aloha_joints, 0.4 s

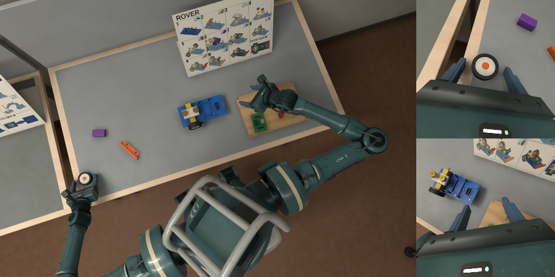R joints 99 98 -99 134 -99 54 14, 398 -323 970, 55 26 -79, 43 -91 0, 71. L joints 61 92 -99 108 -160 9 63, 447 446 818, 75 -14 -64, -19 -98 0, 84. Torso joints 364. Base. Camera 167 -7 2008, 15 -9 -99, -49 -87 0
[1.068, 1.599, -1.724, 1.883, -2.796, 0.154, 1.107, 0.77, 1.720, 1.704, -1.728, 2.334, -1.734, 0.934, 0.240, 0.64, 0.364, 0.000, 0.000, 0.000]

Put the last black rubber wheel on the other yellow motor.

[1.068, 1.599, -1.724, 1.883, -2.795, 0.154, 1.107, 0.40, 1.720, 1.704, -1.728, 2.334, -1.734, 0.934, 0.240, 0.64, 0.364, 0.000, 0.000, 0.000]
